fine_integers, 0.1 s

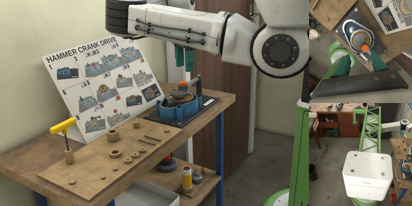R 93 -444 1030, 0 0 -100, -40 -92 0, 60. Base. Camera 983 283 1376, -65 -65 -38, -68 73 -7
9311,-44433,103044,30731,-6360,-59,5973,0,0,0

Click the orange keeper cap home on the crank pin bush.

10608,-42033,106316,30759,-6369,-58,5973,5,-2,0
